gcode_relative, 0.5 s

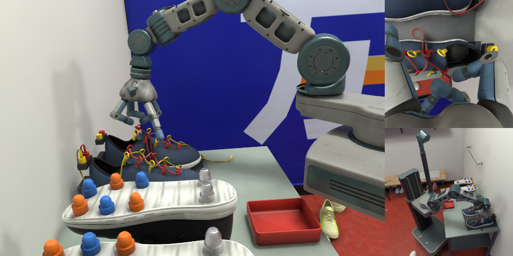R 653 289 125, 7 19 -98, 100 1 8, 82, tips 0 -124 137, 21 0 124, 0 -23 98, -21 0 125. Base. Camera -122 708 433, 72 -60 -34, -66 -75 -7

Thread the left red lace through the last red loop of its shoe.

G91 G1 X1.0 Y1.7 Z-9.1 A0.0 B0.0 C0.0 S82.0
